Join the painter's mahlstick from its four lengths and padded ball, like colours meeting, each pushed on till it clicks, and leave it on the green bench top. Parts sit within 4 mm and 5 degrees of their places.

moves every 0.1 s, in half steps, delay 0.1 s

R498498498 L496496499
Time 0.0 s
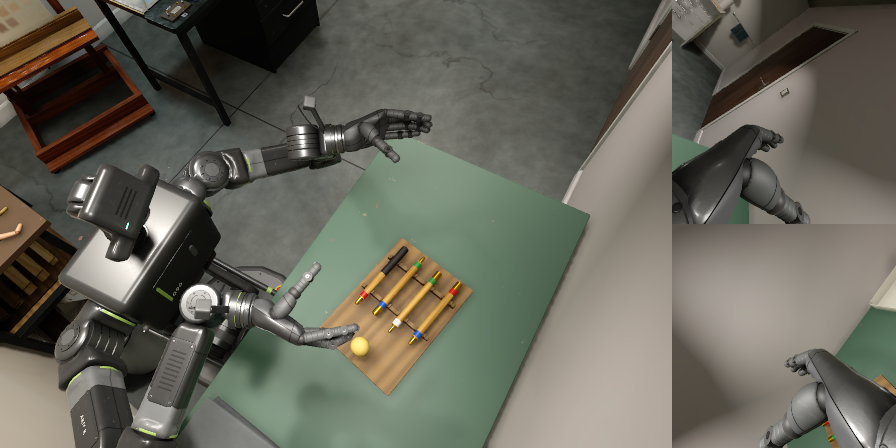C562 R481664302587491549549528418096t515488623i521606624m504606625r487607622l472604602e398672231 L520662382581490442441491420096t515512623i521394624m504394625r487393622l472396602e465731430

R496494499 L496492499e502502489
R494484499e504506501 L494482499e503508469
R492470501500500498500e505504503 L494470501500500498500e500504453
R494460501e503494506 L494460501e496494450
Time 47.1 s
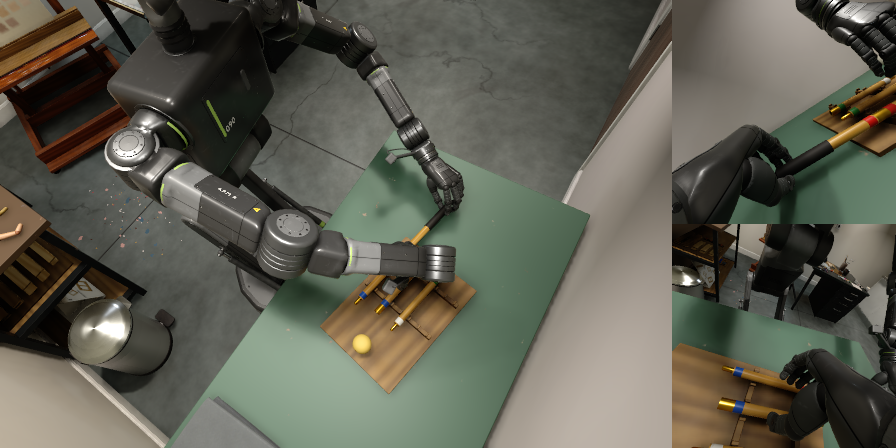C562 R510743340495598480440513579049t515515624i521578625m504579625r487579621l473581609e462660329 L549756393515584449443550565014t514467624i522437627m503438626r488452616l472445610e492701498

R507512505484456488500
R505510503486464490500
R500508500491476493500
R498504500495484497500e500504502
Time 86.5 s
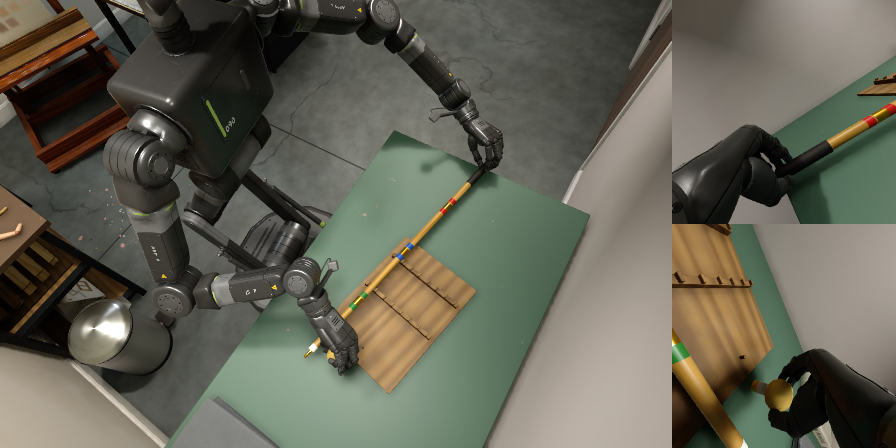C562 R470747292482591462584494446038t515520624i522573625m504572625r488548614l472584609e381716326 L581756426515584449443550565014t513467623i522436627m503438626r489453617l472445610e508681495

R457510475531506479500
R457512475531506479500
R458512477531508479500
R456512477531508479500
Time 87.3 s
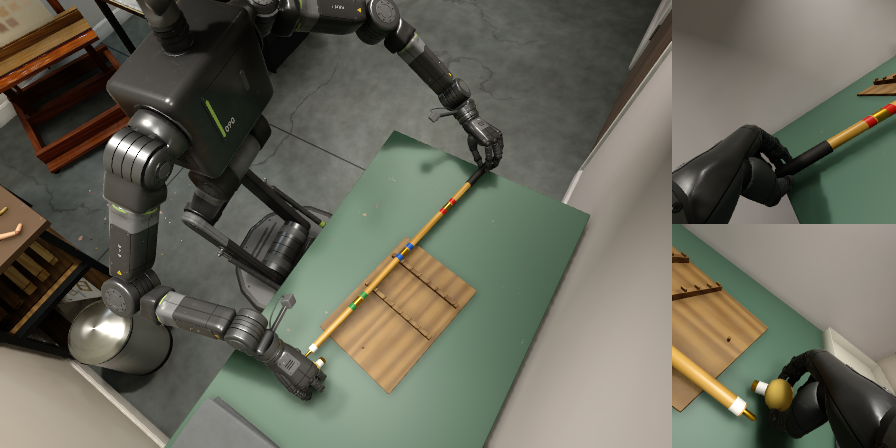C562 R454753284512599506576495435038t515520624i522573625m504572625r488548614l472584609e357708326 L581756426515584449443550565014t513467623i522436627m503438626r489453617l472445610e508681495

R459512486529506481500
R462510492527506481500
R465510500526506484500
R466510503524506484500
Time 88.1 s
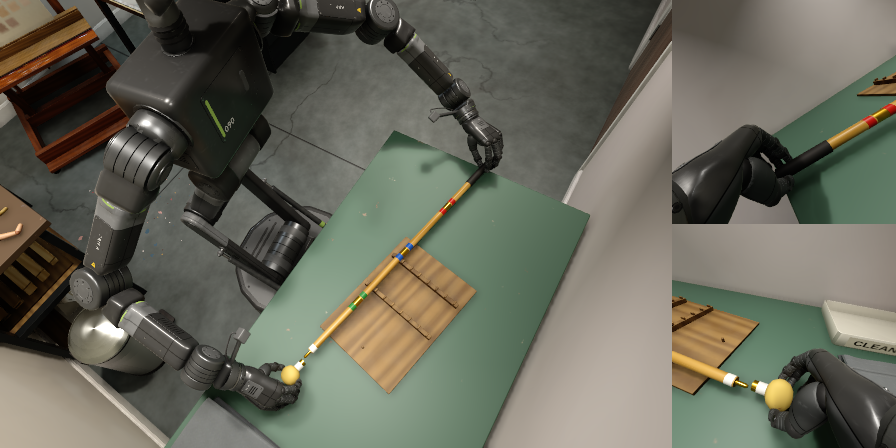C562 R442756284533588535571501430038t515520624i522573625m504572625r488548614l472584609e346701328 L580756426515584449443550565014t513467623i522436627m503438626r489453617l472445610e508681495

hold
R498500502
hold
hold
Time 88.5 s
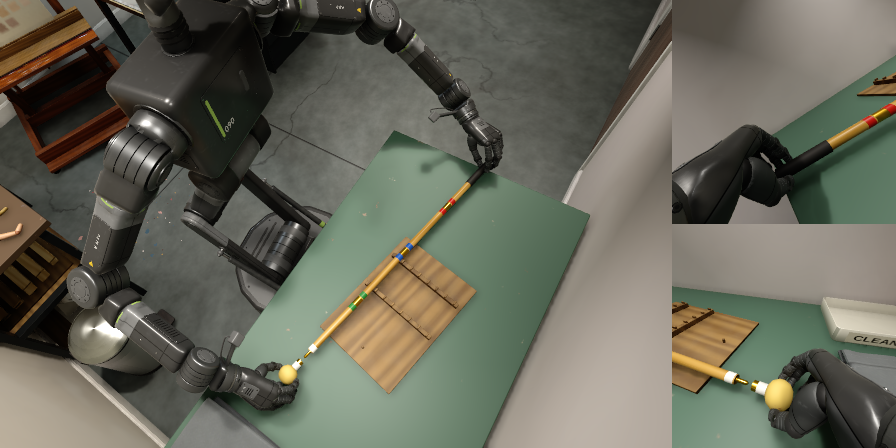C562 R442756284535587536571501429038t515520624i522573625m504572625r488548614l472584609e345701328 L580756426515584449443550565014t513467623i522436627m503438626r489453617l472445610e508681495

R500498500
hold
hold
R502498502
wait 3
R500498502
R505498505
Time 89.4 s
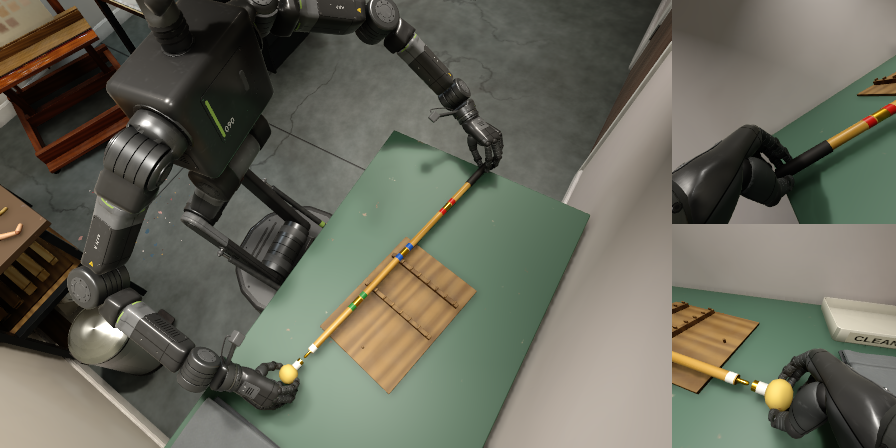C562 R442756284535587536571501429038t515520624i522573625m504572625r488548614l472584609e345702328 L580756426515584449443550565014t513467623i522436627m503438626r489453617l472445610e508681495

R508498509498500500500
R508498511
R508498509
R510498509
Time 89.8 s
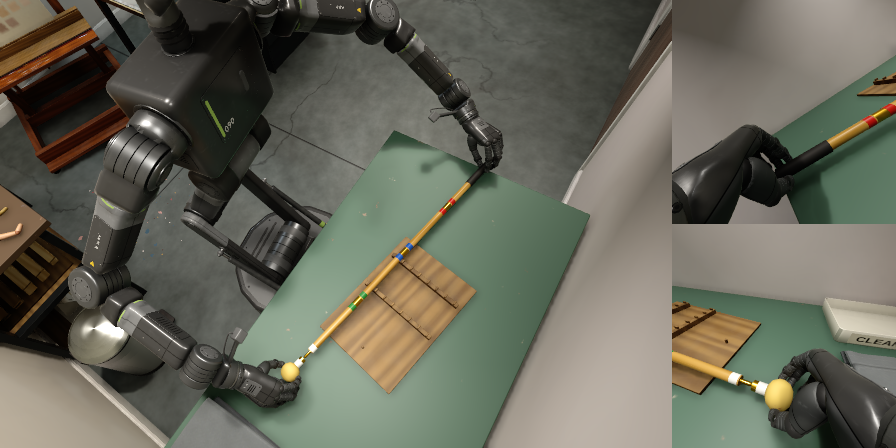C562 R443756286534587536571501429038t515520624i522573625m504572625r488548614l472584609e346702329 L580756426515584449443550565014t513467623i522436627m503438626r489453617l472445610e508681495

R510498509
R508498509
R508498509
R510498509
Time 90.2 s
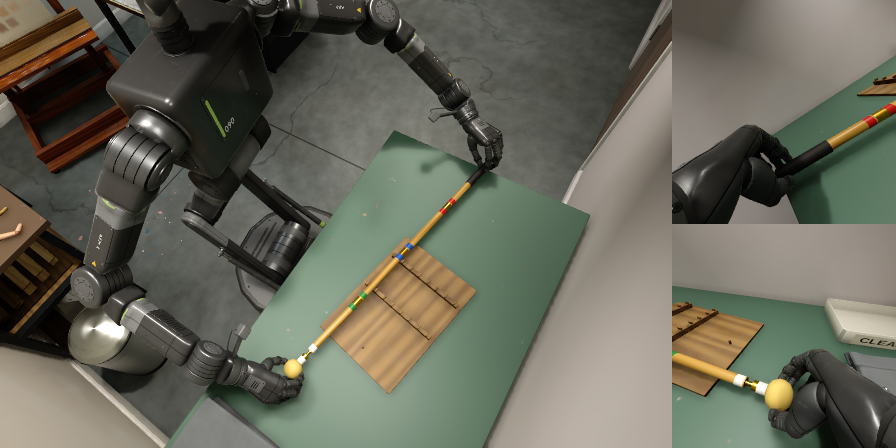C562 R445756288534587535571501429038t515520624i522573625m504572625r488548614l472584609e346703329 L580756426515584449443550565014t513467623i522436627m503438626r489453617l472445610e508681495

R510498509
R508498509
R508498509
R508498509
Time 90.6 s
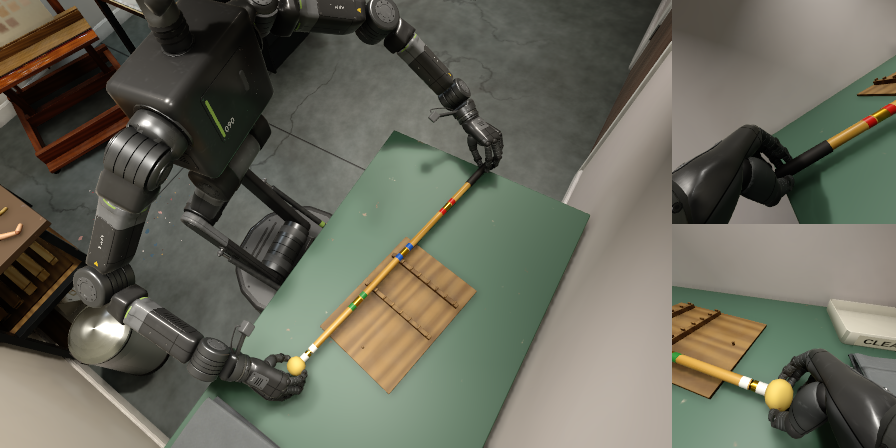C562 R447756289534587535571501429038t515520624i522573625m504572625r488548614l472584609e347704330 L580756426515584449443550565014t513467623i522436627m503438626r489453617l472445610e508681495

R506498509
R500498500 L500498500
R498498498
hold
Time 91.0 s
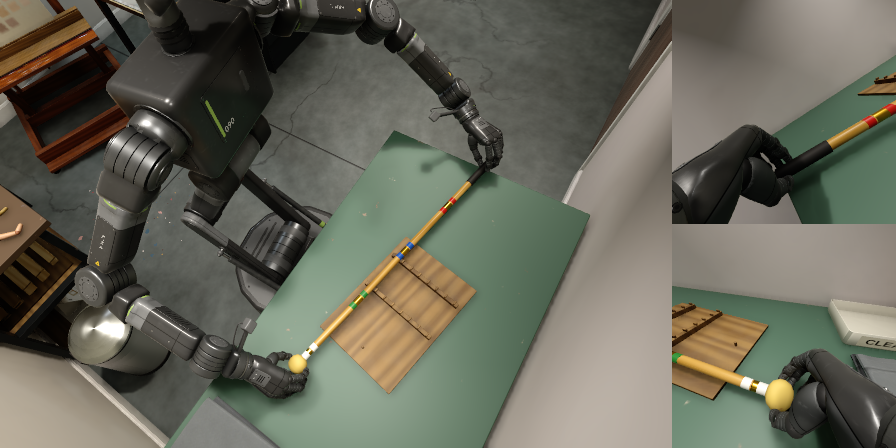C562 R447756290535587535571501429038t514520624i521573625m504572625r488548614l472584609e347704330 L581756427515584449443550565014t513467623i522436627m503438626r489453617l472445610e508681495

hold
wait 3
R501500504 L498498498
R503500506 L495498497
R507498507 L493498493
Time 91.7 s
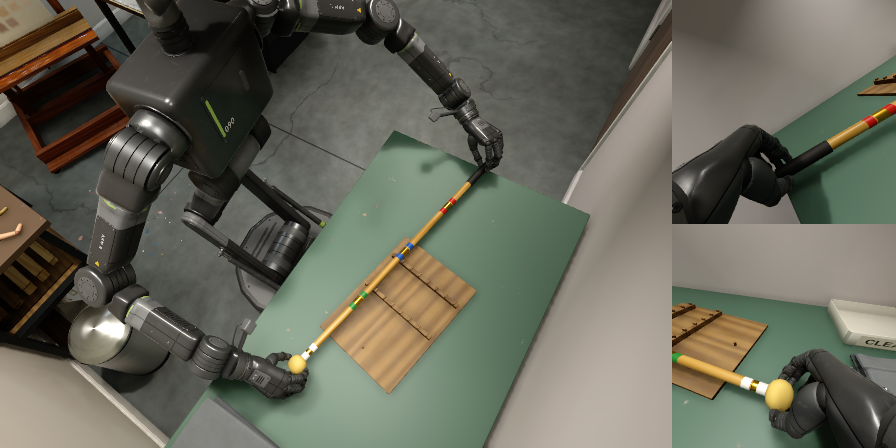C562 R448756290534587535570501429038t514520624i521573625m504573625r488548614l472584609e347704330 L581756426516585449443550565014t512467623i522436627m503438626r489453617l472445610e508681496

R510498511 L488498490
R512498514 L486500486
R515498518502500500500r501493495 L483500483
R515498518m501494499 L482500479
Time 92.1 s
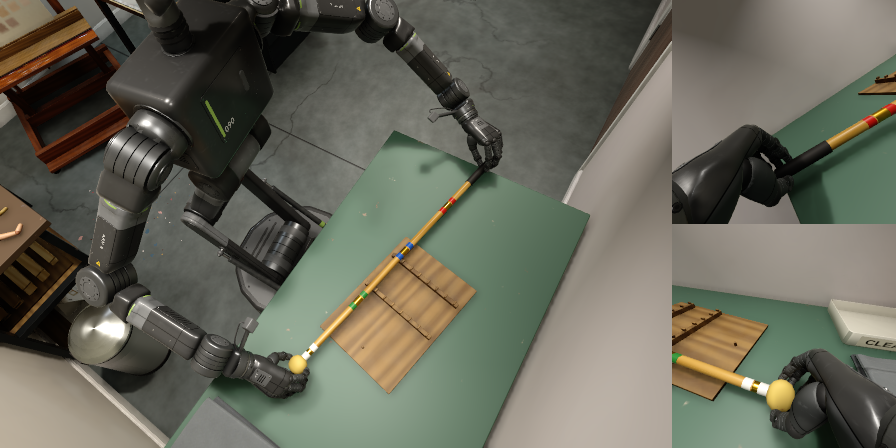C562 R448756290534587535570501429038t512520624i521572625m503573625r488548613l472584609e348705330 L580756427517585450443550565014t512467623i522436627m503438626r489453617l472445610e507681497

R513498518r501496497 L482500477
hold
R513498516
hold
hold
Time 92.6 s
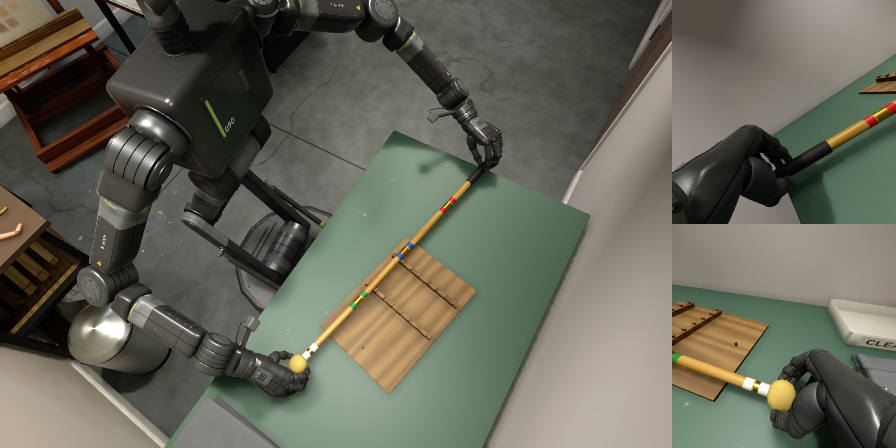C562 R449756291534588534570501428038t512520624i521572625m503573626r488545611l472585609e348705331 L580756427517585450442550565014t512467623i522436627m503438626r489453617l472445610e507681497

hold
R510496515 L482500477
R508496511 L485500480
R503496506 L489500484
R496496501 L494498489
R491486497 L495488495
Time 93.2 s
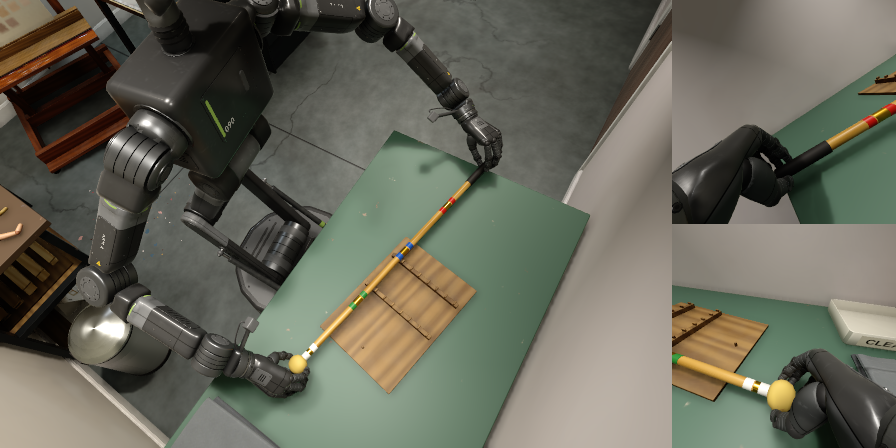C562 R448756290534587535570501429038t512520624i521572625m503573626r489545611l472584609e347704330 L580756426516585449443550565014t512467623i522436627m503438626r489453617l472445610e507681497

R487478494502498500500 L494480501500502502500
R473472496505498503500 L481474505505500505500
R455472497508500509500t502518496 L462472506507500507500
R431478497510500513500m501494499 L436478506512498510500
